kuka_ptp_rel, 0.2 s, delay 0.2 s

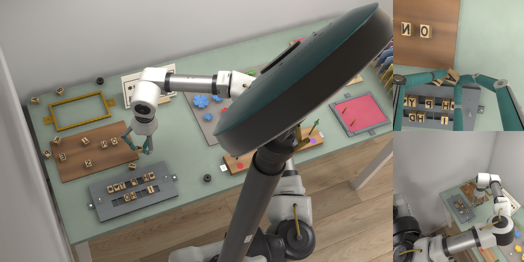R joints 109 15 -110 83 -74 76 -9, 541 47 71, -1 0 -100, -30 -95 1, 16, tips 0 -31 201, 6 3 200, -6 3 200. Torso joints 292. Base. Camera -229 280 1572, 45 -24 -86, -29 -95 11

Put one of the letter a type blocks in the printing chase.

PTP_REL {A1 0.30, A2 -1.66, A3 0.47, A4 0.92, A5 0.30, A6 0.38, A7 -13.66}
GRIP(1.8)
SET_torso({t1 -2.2})
